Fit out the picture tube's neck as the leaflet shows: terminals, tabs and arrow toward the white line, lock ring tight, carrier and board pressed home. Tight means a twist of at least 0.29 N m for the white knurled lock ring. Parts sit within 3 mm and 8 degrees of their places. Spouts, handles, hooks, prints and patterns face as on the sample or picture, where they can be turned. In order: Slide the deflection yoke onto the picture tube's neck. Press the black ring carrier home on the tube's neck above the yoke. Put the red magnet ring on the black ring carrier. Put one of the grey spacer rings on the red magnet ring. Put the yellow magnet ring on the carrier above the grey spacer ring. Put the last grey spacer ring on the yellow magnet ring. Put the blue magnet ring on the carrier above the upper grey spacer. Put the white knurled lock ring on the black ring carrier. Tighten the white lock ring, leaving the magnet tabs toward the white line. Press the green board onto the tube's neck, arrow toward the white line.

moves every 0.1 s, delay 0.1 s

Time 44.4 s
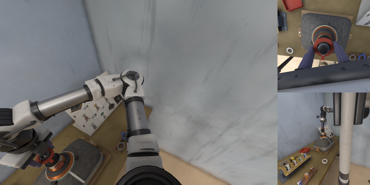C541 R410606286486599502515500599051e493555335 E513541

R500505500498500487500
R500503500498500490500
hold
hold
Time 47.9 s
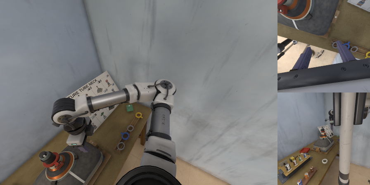C541 R447621306499600500491500600067e536571333 E513541

R533542518500495499500
R532544518500495500500
R531544518500495500500
R529545516500495500500
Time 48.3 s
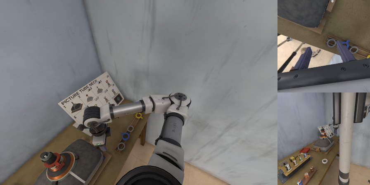C541 R460640313499600500484500599067e552582325 E513541

R527545515500495500500
R524543513500495500500e522518482
R518538510501495499500
R512531507501496499500
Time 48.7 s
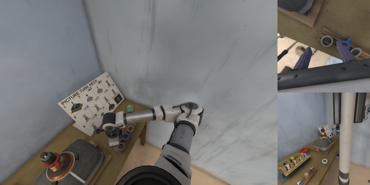C541 R471657319500600499477501597067e561587318 E513541

R507522504500497500500
R503516502
R501508500500499500500
R500503500
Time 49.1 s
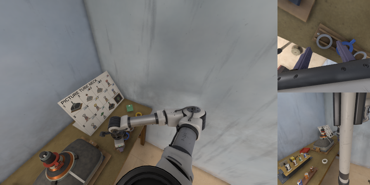C541 R473666321500600500474500597067e562589317 E513541

hold
hold
R499503501
R499507501
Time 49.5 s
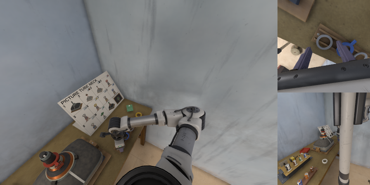C541 R473666321500600500473500596067e562589317 E513541

R499511501
R499512501
R499511501
R500510501
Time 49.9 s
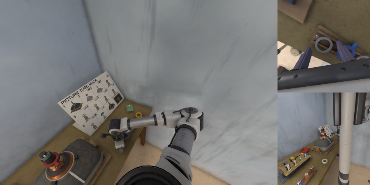C541 R473671321500600500473500596067e561592318 E513541

R500507500
R500504500
hold
hold
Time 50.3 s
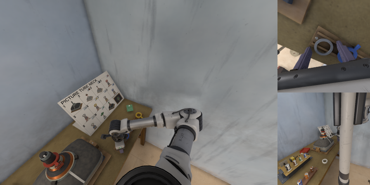C541 R473673321500600500473500596067e561593317 E513541

R500500500500500500472
hold
hold
hold
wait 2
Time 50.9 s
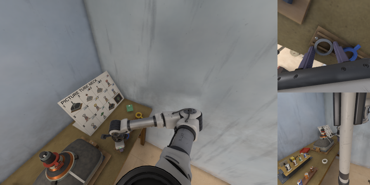C541 R473673321500600500473500596047e561593317 E513541

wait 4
R500493500
R500484500
R496473498e501491502
R491464495
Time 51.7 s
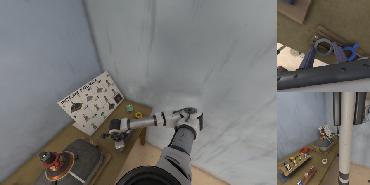C541 R473669321500600500473500596047e561590318 E513541

R484456491
R480451488
R476450486
R473450485
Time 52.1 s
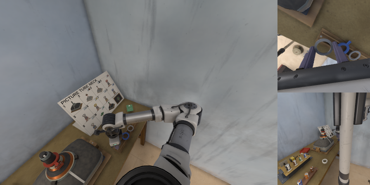C541 R466651317500600500473500596047e555583323 E513541

R472451484
R471452483
R470453483
R469453483
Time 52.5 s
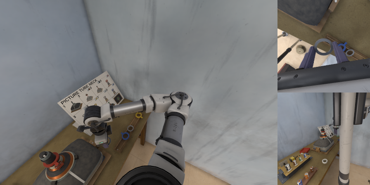C541 R455631311500600500473500596047e541573331 E513541

R468454483e459478514
R468455482
R466457482
R464458481
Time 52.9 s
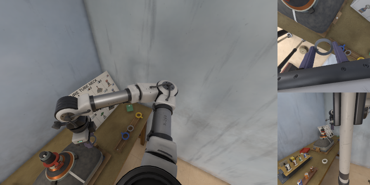C541 R442612303500600500473500596047e523563336 E513541

R461462479500500501500
R460468478
R459479477
R460489478
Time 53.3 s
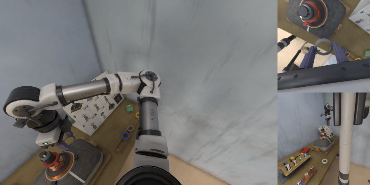C541 R426597295500600500473500596047e503553336 E513541

R464498480
R470503483
R480507488
R488508493
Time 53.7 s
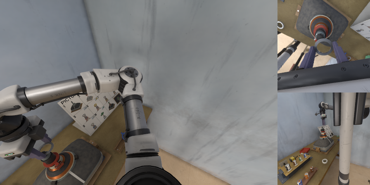C541 R412596287500600500473500596047e489550333 E513541

R495506497
hold
hold
hold
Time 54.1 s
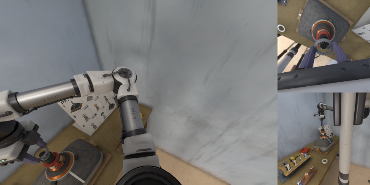C541 R410598286499600500473500596047e487551333 E513541

R501506501499500505500
R501512501498500510500
R502515500497500512500
R501515499497500510500
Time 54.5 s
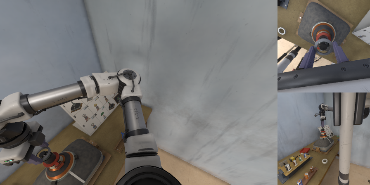C541 R411602286489599498473499596047e493555335 E513541

R500512499498500506500
R500508500
R498504500
R497502499e496503500
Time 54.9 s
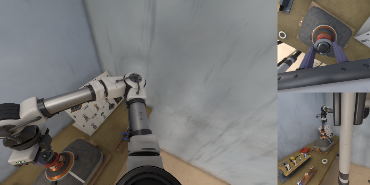C541 R411606286484599496473500596047e497559336 E513541

R498503499500500498500e494503500
R499504500501500496500e491500499
R500505500503500491500
R500505500504500487500
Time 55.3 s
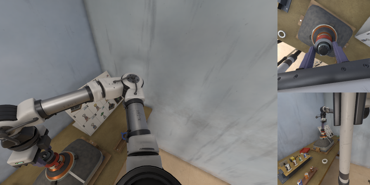C541 R410607286490599498473500596047e492558336 E513541

R500504500503500490500
hold
hold
hold
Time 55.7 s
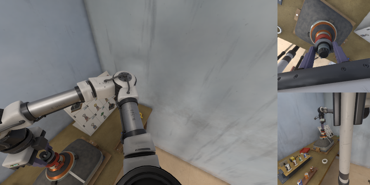C541 R410608286499600500473500596047e487556334 E513541

R500503500
R500507500
R500512500
R500514500
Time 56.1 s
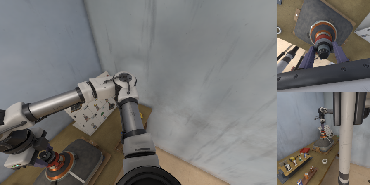C541 R410611286499600500473500596047e487557335 E513541

R500513500
R500510500500500500511
hold
hold
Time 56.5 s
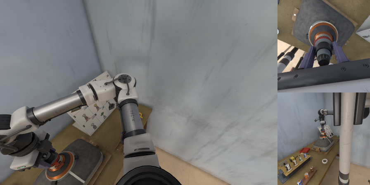C541 R410615286499600500473500596047e487559335 E513541

hold
hold
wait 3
R500493500
R500485500
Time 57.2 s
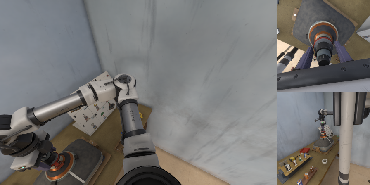C541 R410615286499600500473500596058e487559335 E513541

R500474500500501500500
R501467500500502500500
R503466502500503500500
R505471505500504500512
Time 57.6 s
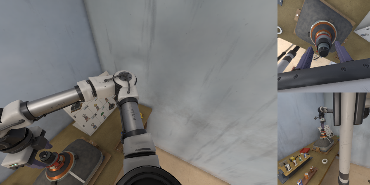C541 R411604286499600500475500597058e488553334 E513541

R511480513500504499500
R519488521500504499500
R528496530500504500500e538507506
R534501536500504500500
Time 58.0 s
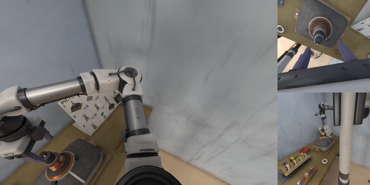C541 R416596292499600500480500598070e498551335 E513541

R538507540500504500500
R539511540500504499500
R538515540500503499500
R537517540500503500500
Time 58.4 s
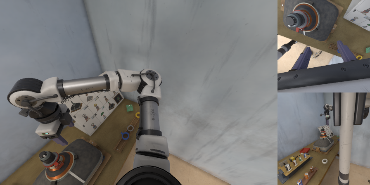C541 R431599308499600500486500599070e519557335 E513541

R536520540500504500500
R536522538500504500500
R536524537500504499500e541520489
R536525538500504499500e537522488
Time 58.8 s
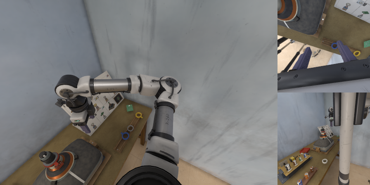C541 R446608324499600500491500600070e538565332 E513541

R535526538500504499500
R534527537501503500500
R534528536501504500500
R534528536500504500500
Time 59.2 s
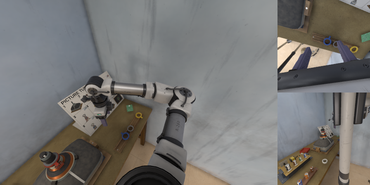C541 R461619339499600500496500600070e552573326 E513541

R533528536500504500500
R533529536501504500500
R533530536501504499500
R533531536500503499500
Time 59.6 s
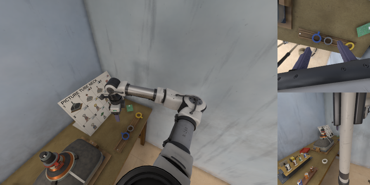C541 R474631353499600500502500600070e560579320 E513541

R533531535500503500500e511517490
R532532535500504500500
R532533534500504500500
R531534534501504500500
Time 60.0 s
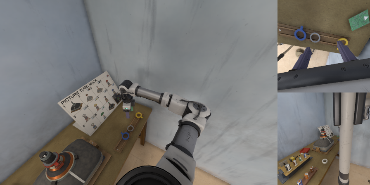C541 R488644368500600499507501600070e563585317 E513541

R529535531501504500500
R525534528501504500500
R519531522500503499500
R514527516500503499500
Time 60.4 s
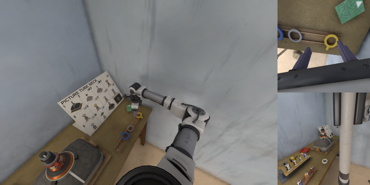C541 R499657380500600500512500599070e563590316 E513541

R508521509
R505514504501502500500
R501508501
hold
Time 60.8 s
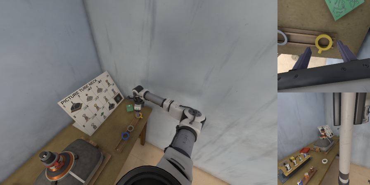C541 R502665383500600500515500599070e562593316 E513541

hold
R500499500
hold
hold
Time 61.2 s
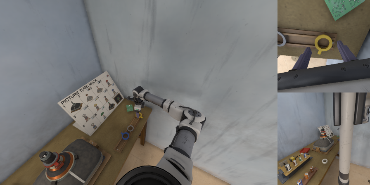C541 R502666383500600500515500599070e562593316 E513541

R500503500
R500507500
R501511499
R501512499
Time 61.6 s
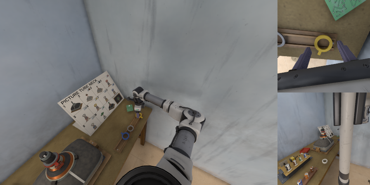C541 R503668383500600500515500599070e562594316 E513541

R500512500
R499510500
R500507500
R500504500
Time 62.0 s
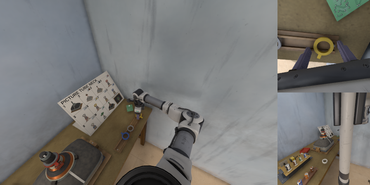C541 R503672383500600500515500599070e561596316 E513541

hold
hold
R500500500500500500472
hold
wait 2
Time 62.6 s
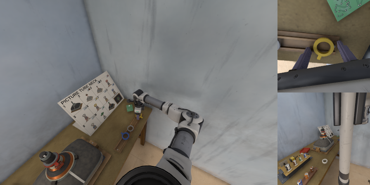C541 R502673383500600500515500599069e561596316 E513541

hold
hold
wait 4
R500493500e502501498
R499484499
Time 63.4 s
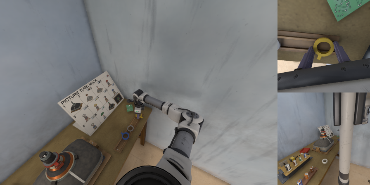C541 R502672383500600500515500599052e561596316 E513541

R494476493500499500500
R487470486500498500500
R479466477500497500500
R473464471500497500500
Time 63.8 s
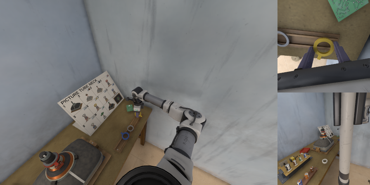C541 R499662379500600500514499599052e563591316 E513541

R469465467499497500500
R468466465499497500500
R467468464499497501500
R466468464500497501500
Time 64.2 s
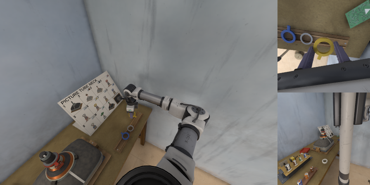C541 R487648366500600500509500600052e563585317 E513541

R466469464500497500500
R466469464e486491512
R466470463499498500500e484490513
R465471463499497501500e481488514
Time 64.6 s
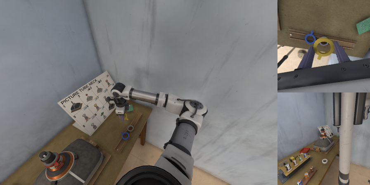C541 R473635351500600501506499600052e557581322 E513541

R465471463500496500500e476486516
R465471463500497500500e472485517
R465472463500497500500e470485517
R465472464
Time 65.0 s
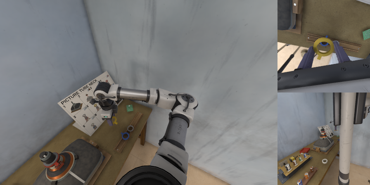C541 R458623336500600501501499600052e547574329 E513541

R465471463499497500500
R465474463499497500500
R464473463500497501500
R464474463500497501500
